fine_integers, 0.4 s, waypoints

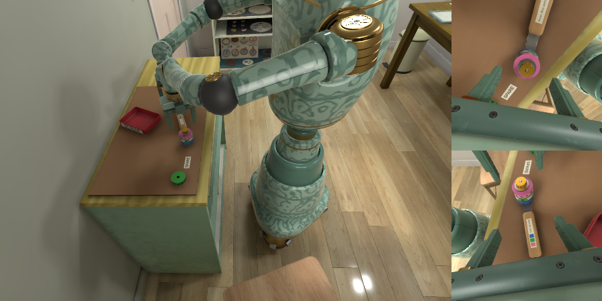R 509 -113 115, -12 70 -70, 99 16 0, 87. L 487 17 109, 0 0 -100, -98 -20 0, 77. Base. Camera 397 739 728, -6 -67 -74, -99 15 -6
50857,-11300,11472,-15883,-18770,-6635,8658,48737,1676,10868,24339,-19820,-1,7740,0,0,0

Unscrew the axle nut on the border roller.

50534,-9626,6135,-15935,-18824,-6564,4499,48813,1603,7897,24340,-19818,-7,3460,1,-4,0
